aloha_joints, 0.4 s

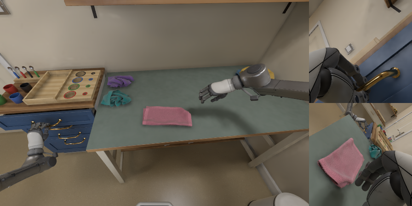R joints 66 75 -89 87 -29 43 68, 628 -285 901, 29 15 -95, -7 99 13, 42, tips 14 21 134, 25 80 135, 7 80 135, -11 80 131. L joints 13 58 -59 64 94 71 -14, 583 659 727, 92 24 -32, -31 -8 -95, 0, tips 18 -45 132, 26 -53 133, 5 -53 133, -11 -61 131. Torso joints 692. Base. Head 0 46. Camera 137 2 1391, 69 0 -72, 0 -100 0
[0.226, 1.017, -1.034, 1.122, 1.637, 1.246, -0.249, 0.00, 0.018, -0.045, 0.132, 0.026, -0.053, 0.133, 0.005, -0.053, 0.133, -0.011, -0.061, 0.131, 1.146, 1.313, -1.556, 1.522, -0.499, 0.750, 1.186, 0.40, 0.014, 0.021, 0.134, 0.025, 0.080, 0.135, 0.007, 0.080, 0.135, -0.011, 0.080, 0.131, 0.692, 0.000, 0.000, 0.000, 0.001, 0.801]

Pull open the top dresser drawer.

[0.143, 1.087, -1.046, 1.262, 1.660, 1.319, -0.292, 0.00, 0.023, -0.079, 0.114, 0.021, -0.037, 0.124, 0.005, -0.049, 0.131, -0.011, -0.056, 0.129, 1.145, 1.315, -1.555, 1.524, -0.498, 0.749, 1.185, 0.40, 0.014, 0.021, 0.134, 0.025, 0.079, 0.135, 0.007, 0.080, 0.135, -0.011, 0.080, 0.131, 0.692, 0.000, 0.000, 0.000, 0.002, 0.800]
